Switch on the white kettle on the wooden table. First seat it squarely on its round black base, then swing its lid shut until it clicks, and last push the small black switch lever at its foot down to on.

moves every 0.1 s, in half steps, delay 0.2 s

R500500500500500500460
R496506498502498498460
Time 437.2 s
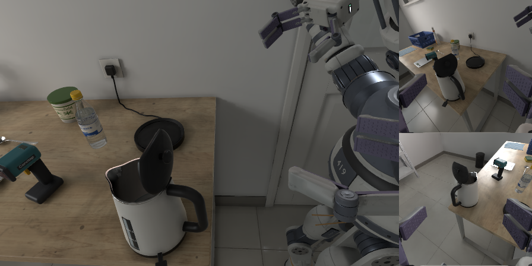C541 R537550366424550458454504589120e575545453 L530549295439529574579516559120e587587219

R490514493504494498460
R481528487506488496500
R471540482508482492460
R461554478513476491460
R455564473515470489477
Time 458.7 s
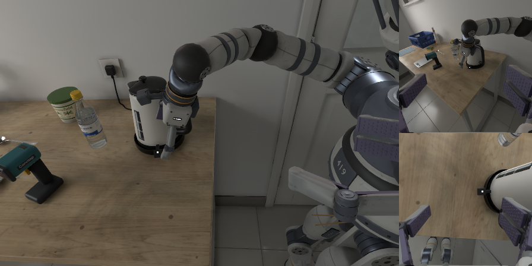C541 R470601364462591517492478597120e534562405 L530550295440529574579516559120e587587219

hold
hold
hold
hold
hold
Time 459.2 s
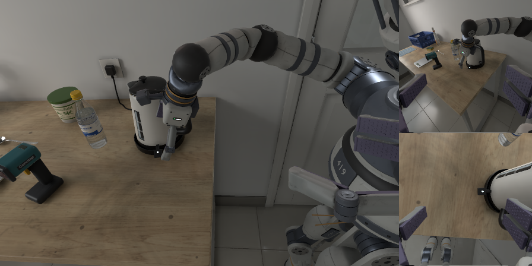C541 R470601364462591517492478597120e534562405 L530549295439529574579516559120e587587219

hold
hold
hold
hold
hold
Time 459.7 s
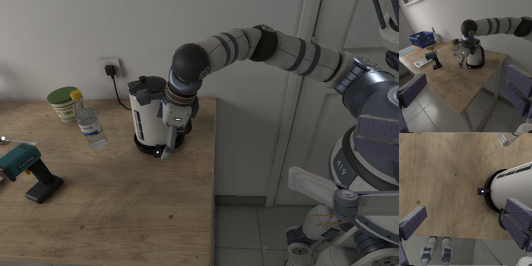C541 R470601364462591517492478597120e534562405 L530549295439529574579516559120e587587219

done
